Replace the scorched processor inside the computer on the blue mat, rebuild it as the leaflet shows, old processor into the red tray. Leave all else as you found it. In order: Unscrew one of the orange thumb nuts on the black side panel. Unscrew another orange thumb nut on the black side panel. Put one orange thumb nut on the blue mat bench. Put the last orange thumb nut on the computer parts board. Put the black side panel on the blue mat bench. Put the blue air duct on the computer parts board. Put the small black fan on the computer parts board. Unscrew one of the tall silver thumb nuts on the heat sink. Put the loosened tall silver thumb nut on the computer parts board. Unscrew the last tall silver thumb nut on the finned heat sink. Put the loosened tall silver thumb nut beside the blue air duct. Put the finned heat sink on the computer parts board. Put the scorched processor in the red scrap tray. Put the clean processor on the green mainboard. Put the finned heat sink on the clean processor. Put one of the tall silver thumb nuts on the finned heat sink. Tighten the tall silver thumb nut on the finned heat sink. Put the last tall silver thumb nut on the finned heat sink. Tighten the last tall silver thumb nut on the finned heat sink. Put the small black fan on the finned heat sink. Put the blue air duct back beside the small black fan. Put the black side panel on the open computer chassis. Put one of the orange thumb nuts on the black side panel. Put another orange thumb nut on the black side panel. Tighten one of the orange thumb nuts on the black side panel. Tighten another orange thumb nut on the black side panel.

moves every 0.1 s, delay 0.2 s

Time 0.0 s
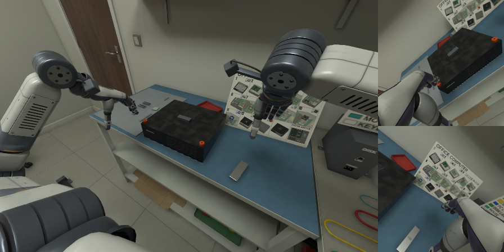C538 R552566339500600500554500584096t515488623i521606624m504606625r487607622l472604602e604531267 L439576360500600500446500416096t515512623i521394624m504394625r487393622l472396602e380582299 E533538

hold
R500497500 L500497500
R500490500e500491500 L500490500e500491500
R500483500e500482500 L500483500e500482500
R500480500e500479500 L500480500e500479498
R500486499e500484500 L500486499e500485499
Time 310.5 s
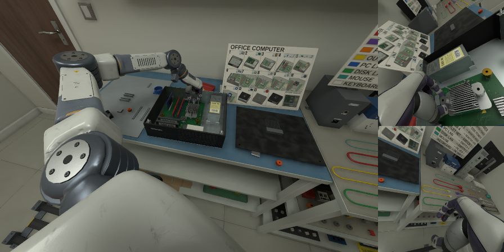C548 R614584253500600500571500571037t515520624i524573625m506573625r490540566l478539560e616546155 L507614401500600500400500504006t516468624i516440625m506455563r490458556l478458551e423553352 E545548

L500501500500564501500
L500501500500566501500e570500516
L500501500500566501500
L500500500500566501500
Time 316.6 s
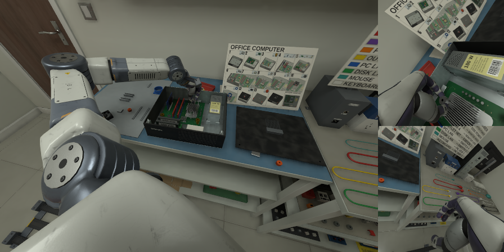C548 R614584253500600500571500571037t515520624i524573625m506573625r490540566l478539560e616546155 L507615401500600499429500430005t515467624i515439625m507455563r490458556l478459551e416553348 E545548

L500500500500542499500
L500501500500543499500
L500501500500547500500
L500501500500551500500
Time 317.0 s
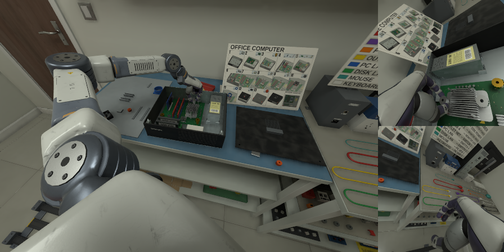C548 R614584253500600500571500571037t515520624i524573625m506573625r490540566l478539560e616546155 L507615401500600500403500477005t516467624i515439625m507455563r490458556l478459551e418553350 E545548

L500501500500557500500
L500501500500562500500e559499521
L500501500501565500500
L500500500501566500500
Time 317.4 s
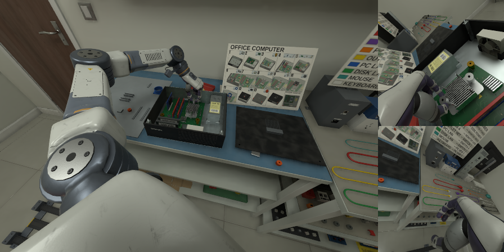C548 R614584253500600500571500571037t515520624i524573625m506573625r490540566l478539560e616546155 L507615401500600500410500543005t516467624i515439625m507455563r490458556l478459551e432553357 E545548

L500501500500566501500e567503509
L500501500500565501500t500488497i502513496r499499500
L500496500500548501500t500495499i501506499
L500490500501523501500t500501500i500499500r500501500
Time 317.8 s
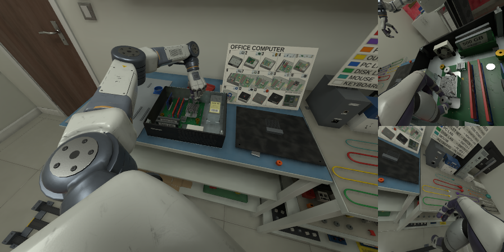C548 R614584253500600500571500571037t515520624i524573625m506573625r490540566l478539560e616545155 L507614401502600500476500597005t516467624i515439625m507455563r490458556l478459551e457554363 E545548

L499489501501489502500t500502500i500497500r501501500e494492499
L499493500501459501500t500504499i500496499e471495500
L499498500500441501500i500496500m500500502r500500501l500501501e451500497
L499500500500435500500t499503500i499497500r500502503l501502503
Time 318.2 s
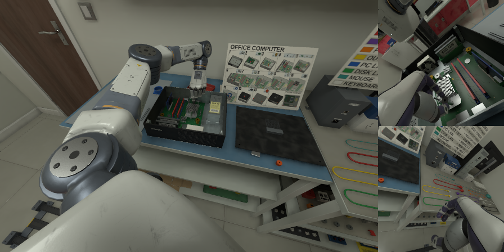C548 R614584253500600500571500571037t515520624i524573625m506573625r490540566l478539560e616546155 L507612401501600500513500599007t516468624i516438625m507455563r490458556l478459551e465552363 E545548

L499500501500434500500m500502507r499501506l501502505e433497487
L499500500500434499500t499501501m500503505
L500499499500436499500m499501503r500500503
L500499499500441499500m499501504r500500502l500500502
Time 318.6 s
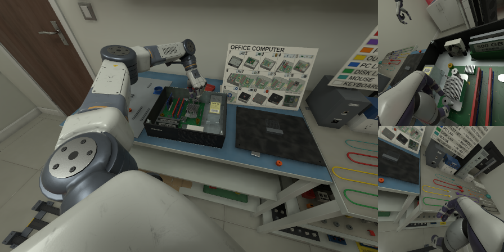C548 R614584253500600500571500571037t515520624i524573625m506573625r490540566l478539560e616546155 L507612401499600500436499577013t516472624i515434625m507455565r490460559l479461554e444552361 E545548

L500499500500445499500m500500502r500500502
L500500500501451499500m500500502r500500502l500500502
L500499500501455499500m500500502r500500502l500500502
L501499499501457499500r500500502
